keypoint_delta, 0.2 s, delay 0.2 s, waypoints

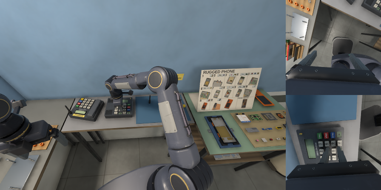R -147 636 490, 7 100 0, 8 0 -100, 25. L -332 413 143, 0 100 0, 93 0 35, 110. Base. Camera 702, 0 72 69, 100 0 0

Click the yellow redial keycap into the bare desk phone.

R608496512481501502509501508 L501500500499500501499500501 B500500500
